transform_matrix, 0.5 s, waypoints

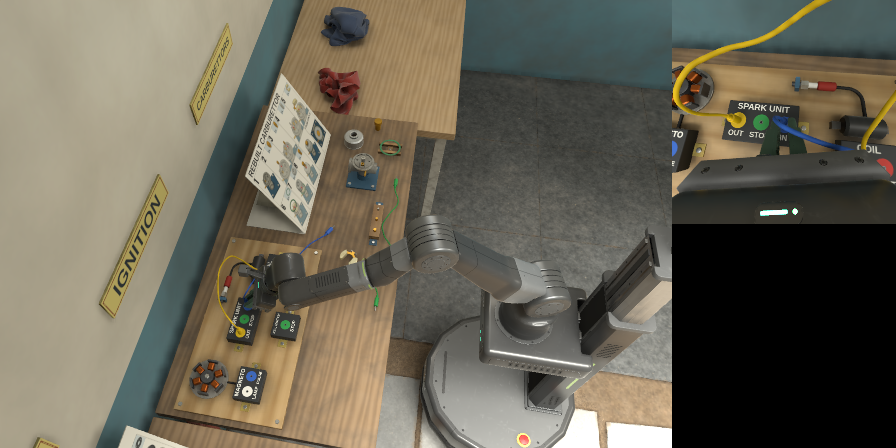R 831 115 77, 56 9 -82, 17 -98 1, 11. Base. Camera 454 674 1420, 12 -53 -84, -98 -18 -3
matrix: 0.807 0.173 0.565 0.831 0.145 -0.985 0.095 0.115 0.573 0.005 -0.820 0.077; gripper: 0.011
base: 0.000 0.000 0.000

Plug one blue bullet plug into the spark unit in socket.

matrix: 0.809 0.173 0.561 0.831 0.145 -0.985 0.095 0.116 0.569 0.005 -0.822 0.072; gripper: 0.000
